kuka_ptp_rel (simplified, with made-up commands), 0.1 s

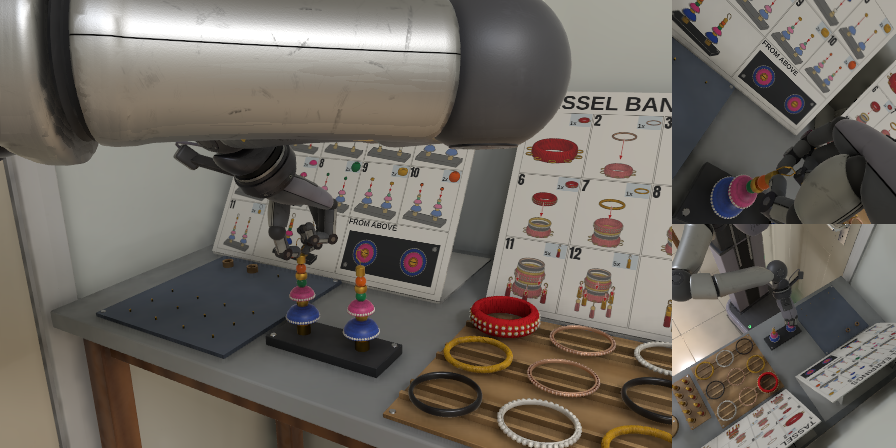R joints 84 59 82 130 42 84 -81, 452 -139 904, 3 4 -100, 92 -38 1, 0, tips 15 31 89, 16 48 91, 6 37 62, -8 34 55. Torso joints 771. Base. Camera -114 -461 1143, 86 42 -29, 43 -90 -3

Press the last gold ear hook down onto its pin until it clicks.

PTP_REL {A1 0.05, A2 0.01, A3 -0.02, A4 0.00, A5 0.04, A6 -0.01, A7 -0.02}
GRIP(0.1)
SET_thumb({thumb_x 0.0, thumb_y 1.0, thumb_z -0.7})
SET_index({index_x 0.0, index_y -1.5, index_z -0.6})
SET_middle({middle_x 0.0, middle_y 0.0, middle_z -2.1})
SET_ring({ring_x 0.0, ring_y 0.0, ring_z -1.8})
